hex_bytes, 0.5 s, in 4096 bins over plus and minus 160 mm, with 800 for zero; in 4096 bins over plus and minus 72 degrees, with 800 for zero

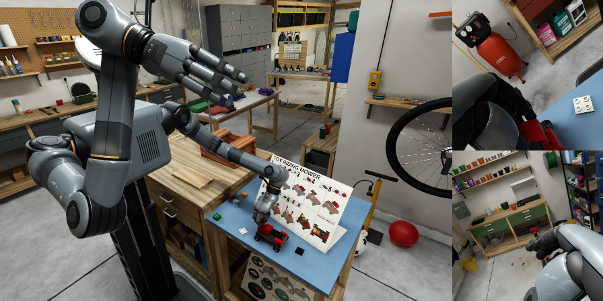R -12 79 435, 74 57 35, 42 1 -91, 96, tips 17 -13 122, 29 106 123, 6 107 125, -18 107 121. L 109 768 789, 0 100 1, 67 0 74, 26, tips 17 -24 124, 25 -67 125, 6 -67 125, -13 -42 57. Base. Camera 1687, -3 46 89, 100 7 0

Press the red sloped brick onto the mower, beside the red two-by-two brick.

80080080080080080000080080080080080080080080080080080080081B8059018317EE802E4A8247067687F388C7C680088A7B27FD7E67ED800800800
